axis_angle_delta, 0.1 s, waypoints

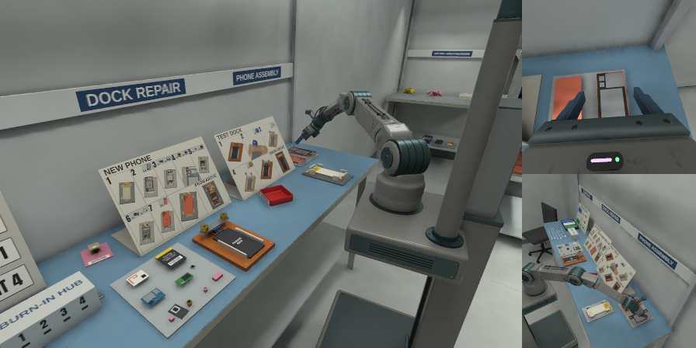R 619 -586 90, 63 -9 -77, -16 -99 -1, 90. Camera 46 947 614, 44 -80 -42, -88 -48 -1

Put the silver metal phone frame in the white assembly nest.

position: 0.2 -0.4 -0.4; rotation: -0.35 -0.26 0.90 0.6
